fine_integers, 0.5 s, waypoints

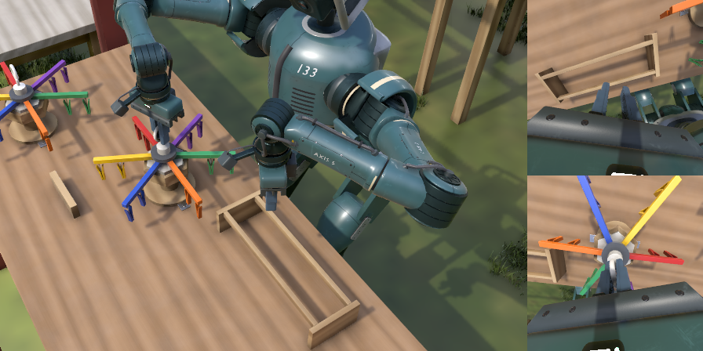R 426 -57 948, -1 0 -100, 34 -94 -1, 6. L 343 242 972, 0 0 -100, -52 -85 0, 22. Base. Camera 809 874 1892, -39 -55 -74, -82 57 1
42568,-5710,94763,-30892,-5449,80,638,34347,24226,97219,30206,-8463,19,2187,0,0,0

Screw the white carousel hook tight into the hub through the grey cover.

42612,-5569,94643,-29078,11819,54,0,34358,24217,97219,30207,-8464,19,2187,-16,16,0
